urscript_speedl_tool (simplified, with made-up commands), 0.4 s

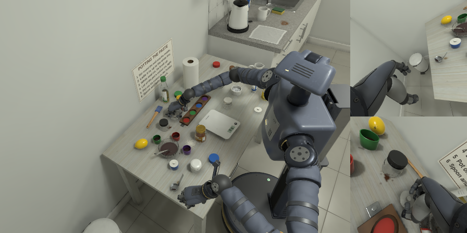R -91 1203 1108, 0 100 0, -100 0 9, 14, tips 17 27 106, 17 68 107, 6 43 74, -10 40 66, -21 39 59. L 6 1007 441, 0 100 0, 99 0 -14, 66, tips 15 -6 125, 24 -88 126, 7 -87 125, -10 -40 66, -21 -40 59. Base. Camera 1957, -5 73 68, 100 7 0

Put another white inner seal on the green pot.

right: speedl(in_tool([-0.001, 0.000, 0.004, 0.00, 0.00, 0.00]), a=5)
right: rq_move(228)
right: set_thumb([0.000, 0.011, 0.001])
right: set_index([0.001, -0.008, 0.002])
right: set_middle([0.000, 0.000, 0.000])
right: set_ring([0.000, 0.000, 0.000])
right: set_little([0.000, 0.000, 0.000])
left: speedl(in_tool([0.000, 0.000, 0.000, 0.00, 0.00, 0.00]), a=5)
left: rq_move(79)
left: set_thumb([0.000, 0.000, 0.000])
left: set_index([0.000, 0.000, 0.000])
left: set_middle([0.000, 0.000, 0.000])
left: set_ring([0.000, 0.000, 0.000])
left: set_little([0.000, 0.000, 0.000])
set_base([0.000, 0.000, 0.000])
